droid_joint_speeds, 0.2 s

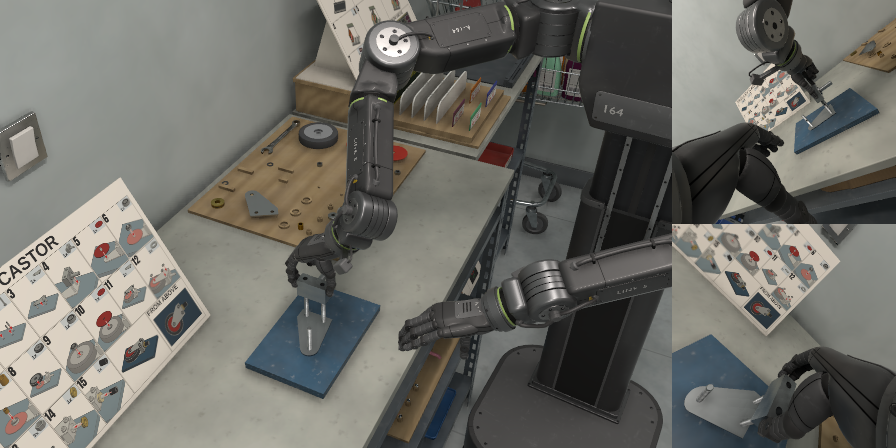R joints 89 46 -122 77 63 -79 126, 555 -415 101, -3 -1 -100, 9 -100 1, 51, tips 14 6 105, 20 69 106, 5 69 105, -9 36 47, -18 35 42. L joints 74 1 -101 56 101 -19 -22, 589 -168 119, 12 -27 -96, -41 87 -29, 81, tips 13 10 103, 18 -89 104, 3 -90 105, -11 -90 102, -24 -88 86. Torso joints 839. Base. Camera 1316 101 938, -68 -41 -61, -52 85 0

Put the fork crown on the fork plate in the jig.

[-0.03, -0.01, 0.00, -0.02, -0.01, 0.02, 0.01, 0.56, 0.000, 0.000, 0.000, 0.000, 0.000, 0.000, 0.000, 0.000, 0.000, 0.000, 0.000, 0.000, 0.000, 0.000, 0.000, 0.00, 0.00, 0.00, 0.00, 0.00, 0.00, 0.00, 0.00, 0.000, 0.000, 0.000, 0.000, 0.000, 0.000, 0.000, 0.000, 0.000, 0.000, 0.000, 0.000, 0.000, 0.000, 0.000, 0.000, 0.000, 0.000, 0.00]
